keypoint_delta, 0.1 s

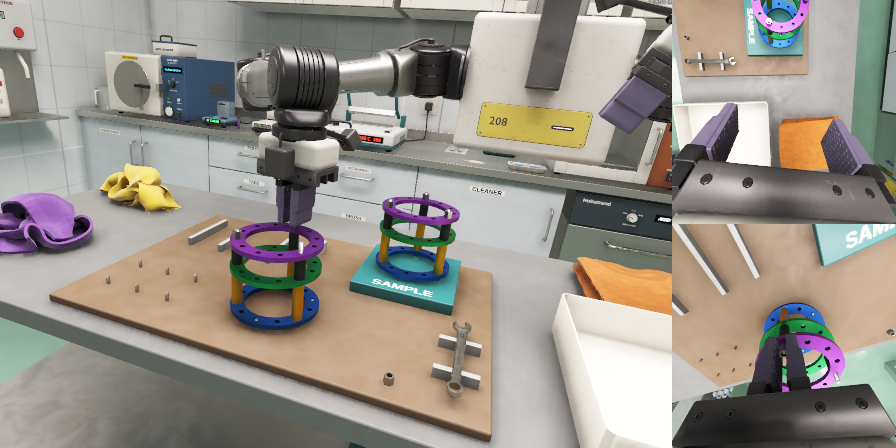R -40 185 540, 0 100 0, 84 0 -54, 9. L 353 22 532, -39 89 22, 51 1 86, 94. Camera 317, 3 34 94, 100 -8 0

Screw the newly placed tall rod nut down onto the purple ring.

R500500500512500506488500494
